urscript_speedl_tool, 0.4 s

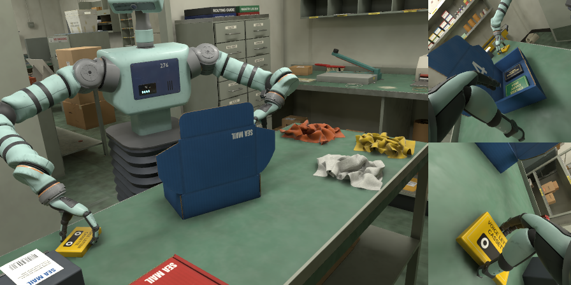R -371 494 784, -3 98 -20, 99 0 -13, 69, tips 13 -4 104, 17 77 105, 4 77 105. L 110 363 1098, -14 99 -5, 70 14 70, 81, tips 13 10 103, 17 -88 105, 4 -90 105. Base. Camera 510, -2 32 95, 100 7 0

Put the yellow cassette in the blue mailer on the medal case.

speedl(in_tool([0.000, 0.000, 0.000, 0.00, 0.00, 0.00]), a=5) # right
rq_move(94) # right
set_thumb([0.000, 0.042, 0.002]) # right
set_index([0.000, -0.026, 0.000]) # right
set_middle([0.000, -0.006, -0.002]) # right
speedl(in_tool([0.000, 0.000, 0.000, 0.00, 0.00, 0.00]), a=5) # left
rq_move(0) # left
set_thumb([0.000, 0.000, 0.000]) # left
set_index([0.000, 0.000, 0.000]) # left
set_middle([0.000, 0.000, 0.000]) # left
set_base([0.000, 0.000, 0.000])
